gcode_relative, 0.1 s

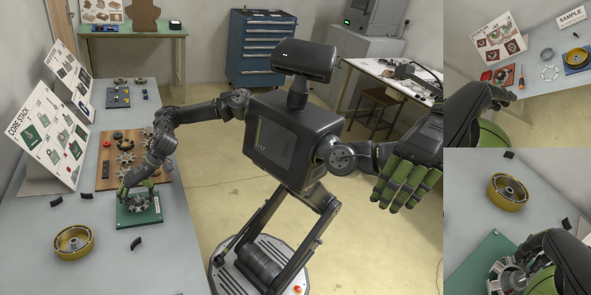R 501 -208 40, 3 7 -100, 96 -29 1, 64, tips 16 7 124, 20 83 125, 4 88 125, -13 80 122, -28 82 109. L 282 404 438, 0 0 -100, -100 0 0, 96, tips 15 12 123, 21 -106 124, 4 -106 125, -13 -107 122, -28 -104 102. Base. Camera 804 495 774, -57 -60 -56, -76 65 7

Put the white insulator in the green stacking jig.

T1 G91 G1 X-0.3 Y0.0 Z-2.3 A0.0 B0.0 C0.2 S48.8
T1 M100 (thumb) -0.5 1.5 0.0
T1 M100 (index) 1.0 -1.2 0.0
